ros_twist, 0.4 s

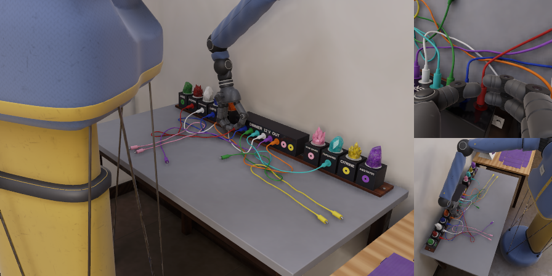R 745 -225 37, -22 -30 -93, 32 88 -36, 2, tips 0 -14 158, 15 9 161, -15 13 161. Base. Camera -837 -649 723, 86 30 -41, 34 -94 2

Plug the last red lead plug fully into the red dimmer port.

twist: {linear: {x: -0.015, y: 0.007, z: -0.001}, angular: {x: 0.00, y: 0.00, z: 0.01}}
gripper: {position: 0.000}
thumb: {thumb_x: 0.000, thumb_y: -0.050, thumb_z: 0.031}
index: {index_x: 0.000, index_y: 0.053, index_z: 0.028}
middle: {middle_x: 0.000, middle_y: 0.043, middle_z: 0.024}
cmd_vel: {linear: {x: 0.000, y: 0.000}, angular: {z: 0.000}}
